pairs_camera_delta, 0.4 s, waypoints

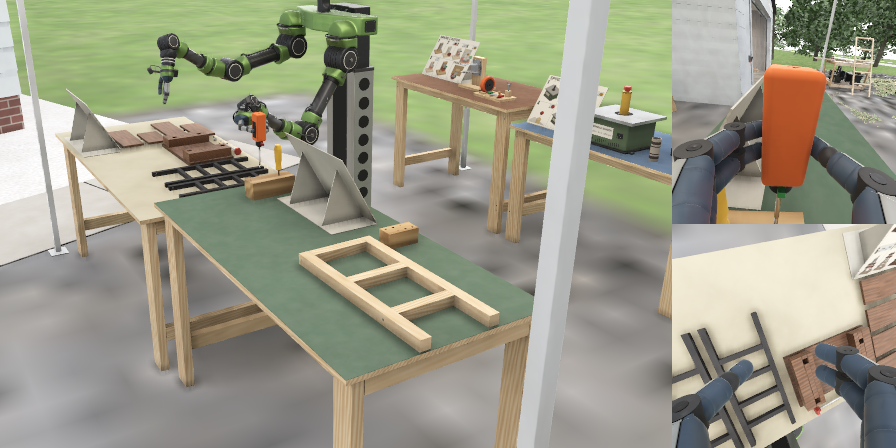R -767 -570 3289, -26 78 56, -30 -62 73, 60, tips 0 -39 146, 12 38 146, -12 38 146. L -299 -364 2842, 53 47 -70, -84 21 -50, 35, tips 0 28 145, 12 -24 145, -12 -24 145. Base. Camera 1815, 0 -92 -38

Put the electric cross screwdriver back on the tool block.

R: position x=+1 y=+0 z=+0 rotation rx=-0.2 ry=+0.1 rz=+0.0 grip=+1 thumb thumb_x=+0 thumb_y=+0 thumb_z=+0 index index_x=+0 index_y=+0 index_z=+0 middle middle_x=+0 middle_y=+0 middle_z=+0 | L: position x=+0 y=+21 z=+11 rotation rx=-1.6 ry=+0.4 rz=-0.1 grip=-15 thumb thumb_x=+0 thumb_y=-36 thumb_z=-15 index index_x=+0 index_y=+29 index_z=-12 middle middle_x=+0 middle_y=+29 middle_z=-13 | base forward=+0 left=-1 turn_left=+0.0
